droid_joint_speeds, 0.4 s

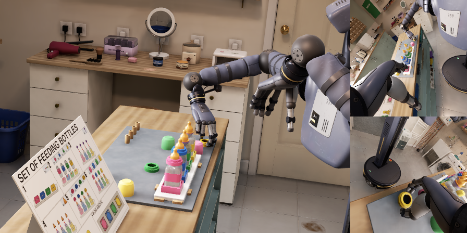R joints 112 100 -127 100 120 -83 -105, 303 -462 31, 0 0 -100, -19 98 0, 51, tips 15 14 125, 23 80 125, 6 80 126, -9 40 66, -22 39 60. L joints 95 64 -55 115 127 -90 -21, 370 200 342, 0 0 -100, -9 100 0, 96, tips 15 12 123, 21 -106 124, 4 -106 125, -13 -107 122, -28 -104 102. Torso joints 662. Camera 1022 1429 784, -29 -91 -32, -96 28 7

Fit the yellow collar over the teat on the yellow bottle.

[-0.03, -0.03, -0.04, -0.03, 0.02, 0.05, -0.04, 0.67, 0.000, 0.006, -0.001, 0.000, -0.007, 0.000, 0.000, -0.007, 0.000, 0.000, 0.000, 0.000, 0.000, 0.000, 0.000, 0.00, -0.01, 0.00, 0.00, 0.00, 0.00, 0.01, 0.00, 0.000, 0.000, 0.000, 0.000, 0.000, 0.000, 0.000, 0.000, 0.000, 0.000, 0.000, 0.000, 0.000, 0.000, 0.000, 0.000]
